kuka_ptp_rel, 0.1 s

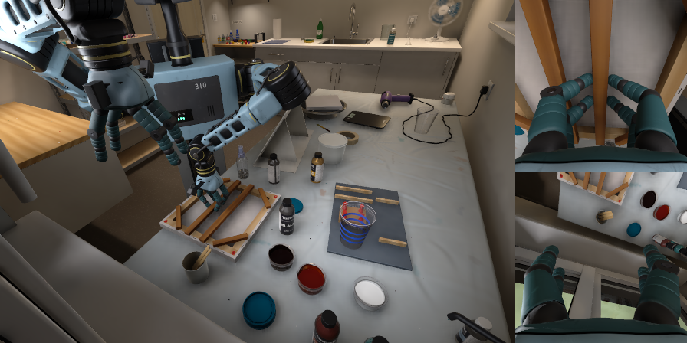R joints 138 18 -122 67 136 -98 -21, 509 -124 407, 0 0 -100, 50 87 0, 112, tips 19 -66 131, 19 66 131, -19 66 131, -19 -66 131. L joints 102 3 -122 122 84 -60 158, 256 -4 33, 2 4 -100, -76 -64 -4, 17, tips 18 16 129, 19 -17 131, -19 -18 131, -19 16 130. Torso joints 641. Base. Camera 917 -56 602, -78 25 -57, 35 94 -6

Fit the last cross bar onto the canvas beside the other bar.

R: PTP_REL {A1 -0.02, A2 -0.03, A3 0.00, A4 -0.05, A5 0.00, A6 -0.01, A7 -0.02}
L: GRIP(22.0)
L: SET_ring({ring_x 0.0, ring_y 1.3, ring_z -0.6})
